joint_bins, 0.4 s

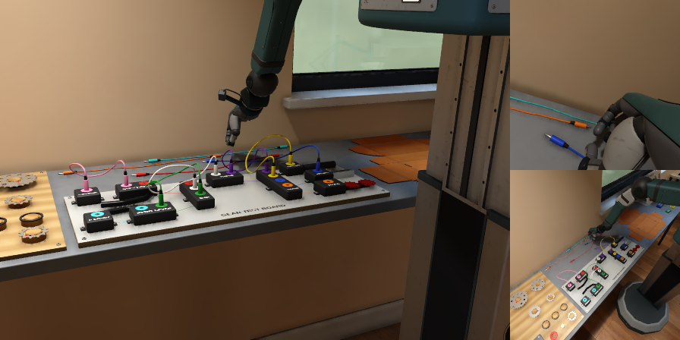R joints 76 88 69 -17 28, 242 -623 49, 30 -4 -95, -14 -99 0, 7, tips 17 31 106, 18 63 108, 7 43 74. Torso joints 897. Base. Camera 533 737 426, -25 -92 -31, -97 26 2

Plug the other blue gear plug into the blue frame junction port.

127 143 108 133 129 17 128 128 128 128 128 128 128 128 128 128 128 128 128
